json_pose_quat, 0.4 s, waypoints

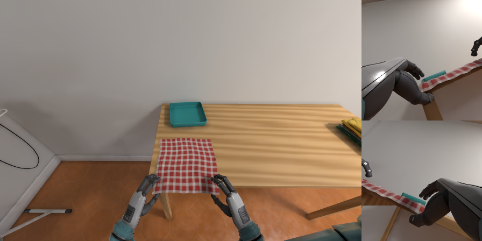R 357 -129 1, 72 49 -48, 56 -1 83, 57, tips 15 12 125, 21 83 126, 5 86 125. L 358 93 1, 72 -50 -49, -56 1 -83, 54, tips 16 -15 125, 21 -83 126, 4 -85 125. Base. Head 0 43. Camera 174 0 530, 73 0 -68, 0 -100 0
{"right": {"position": [0.357, -0.129, 0.001], "rotation": [0.160, 0.522, 0.686, 0.482], "gripper": 0.057, "thumb": [0.015, 0.012, 0.125], "index": [0.021, 0.083, 0.126], "middle": [0.005, 0.086, 0.125]}, "left": {"position": [0.358, 0.093, 0.001], "rotation": [0.160, -0.516, 0.691, -0.481], "gripper": 0.054, "thumb": [0.016, -0.015, 0.125], "index": [0.021, -0.083, 0.126], "middle": [0.004, -0.085, 0.125]}, "base": [0.000, 0.000, 0.000], "head": [0.001, 0.752]}

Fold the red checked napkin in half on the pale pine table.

{"right": {"position": [0.368, -0.130, 0.000], "rotation": [0.160, 0.522, 0.685, 0.483], "gripper": 0.060, "thumb": [0.015, 0.009, 0.125], "index": [0.021, 0.084, 0.126], "middle": [0.005, 0.085, 0.125]}, "left": {"position": [0.369, 0.093, -0.002], "rotation": [0.155, -0.518, 0.689, -0.482], "gripper": 0.060, "thumb": [0.015, -0.009, 0.125], "index": [0.021, -0.084, 0.126], "middle": [0.004, -0.084, 0.125]}}
